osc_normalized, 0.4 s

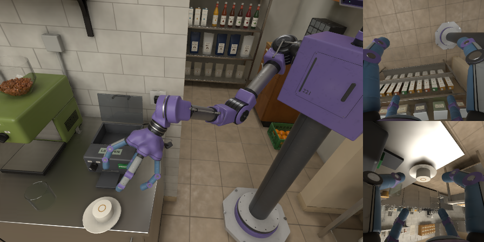R 885 -186 154, 67 6 -74, 46 75 47, 119, tips 0 -70 179, 70 0 179, 0 69 179, -69 0 179. L 329 363 432, 0 0 -100, 0 -100 0, 195, tips 0 110 179, 110 0 179, 0 -110 179, -110 0 179. Camera 965 219 710, -46 -62 -63, -83 56 5

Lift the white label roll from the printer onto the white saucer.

done
